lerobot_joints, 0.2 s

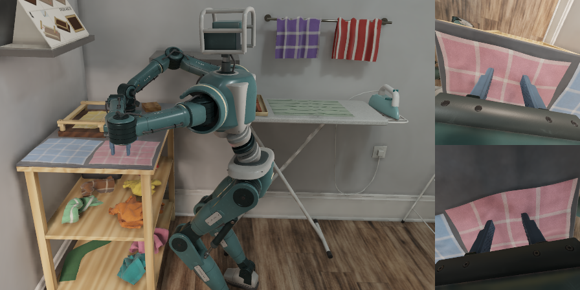R joints 111 -7 -118 77 -61 67 146, 438 90 37, 0 1 -100, -95 -30 -1, 51. L joints 88 62 -88 121 89 -90 -13, 387 245 37, 1 0 -100, 95 30 1, 51. Torso joints 294. Base. Camera -397 1448 660, 27 -88 -39, -95 -31 3
{"right_j1.pos": 111.2, "right_j2.pos": -6.9, "right_j3.pos": -117.8, "right_j4.pos": 77.5, "right_j5.pos": -60.8, "right_j6.pos": 67.1, "right_j7.pos": 145.9, "right_grip.pos": 46, "left_j1.pos": 87.8, "left_j2.pos": 61.8, "left_j3.pos": -88.2, "left_j4.pos": 120.9, "left_j5.pos": 88.6, "left_j6.pos": -90.0, "left_j7.pos": -13.3, "left_grip.pos": 46, "t1.pos": 294.4, "forward.pos": 0.0, "left.pos": 0.0, "turn_left.pos": 0.0}

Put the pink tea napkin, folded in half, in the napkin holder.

{"right_j1.pos": 110.8, "right_j2.pos": -6.9, "right_j3.pos": -118.2, "right_j4.pos": 77.8, "right_j5.pos": -61.2, "right_j6.pos": 66.4, "right_j7.pos": 146.2, "right_grip.pos": 46, "left_j1.pos": 87.2, "left_j2.pos": 61.8, "left_j3.pos": -88.5, "left_j4.pos": 121.1, "left_j5.pos": 87.9, "left_j6.pos": -89.4, "left_j7.pos": -13.1, "left_grip.pos": 46, "t1.pos": 294.4, "forward.pos": 0.0, "left.pos": 0.0, "turn_left.pos": 0.0}
